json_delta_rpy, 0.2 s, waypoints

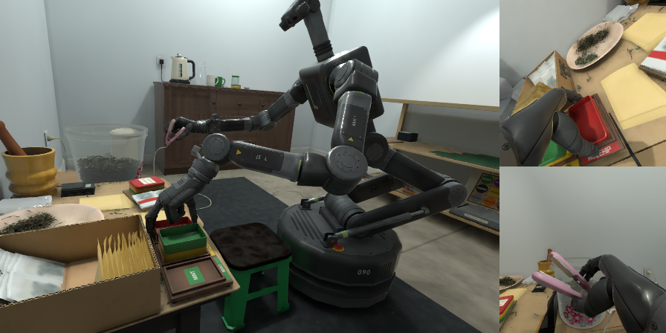R 752 -177 161, 49 70 -52, 79 -10 61, 41, tips 15 18 125, 24 75 125, 6 73 125, -10 41 60, -21 40 55. L 642 415 35, 0 0 -100, -90 -44 0, 92, tips 14 5 124, 25 -102 125, 6 -102 125, -10 -42 56, -22 -42 51. Base. Camera 537 1031 379, -11 -95 -28, -99 9 8

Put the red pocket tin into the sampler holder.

{"right": {"position": {"x": -0.2, "y": 0.5, "z": 0.6}, "grip": 0.26, "thumb": {"thumb_x": -0.3, "thumb_y": 3.9, "thumb_z": -1.0}, "index": {"index_x": -0.1, "index_y": -1.5, "index_z": -0.2}, "middle": {"middle_x": 0.0, "middle_y": -1.1, "middle_z": -0.1}, "ring": {"ring_x": -0.1, "ring_y": 0.1, "ring_z": -0.1}, "little": {"little_x": 0.3, "little_y": 0.0, "little_z": -0.1}}, "left": {"position": {"x": 0.1, "y": 0.2, "z": 0.6}, "rotation": {"roll": -0.1, "pitch": 0.1, "yaw": 0.1}, "grip": 0.98, "thumb": {"thumb_x": 1.0, "thumb_y": 1.9, "thumb_z": 0.0}, "index": {"index_x": 0.0, "index_y": -1.4, "index_z": 0.0}, "middle": {"middle_x": 0.1, "middle_y": -1.5, "middle_z": 0.0}, "ring": {"ring_x": -0.4, "ring_y": -0.4, "ring_z": -0.3}, "little": {"little_x": 0.5, "little_y": 0.4, "little_z": 0.8}}}
